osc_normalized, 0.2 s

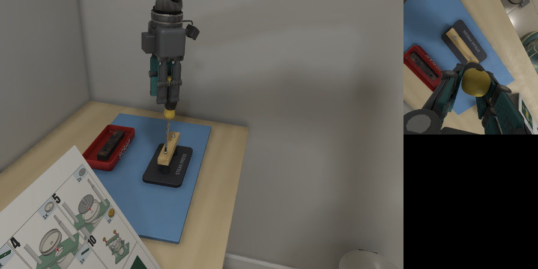R 722 -347 1057, 2 1 -100, -82 58 -1, 31. Base. Camera 346 209 1360, 38 -76 -53, -88 -48 7

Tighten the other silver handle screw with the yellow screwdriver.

[0.005, 0.003, 0.069, 0.001, -0.005, -0.220, 0.61, 0.000, 0.000, 0.000]
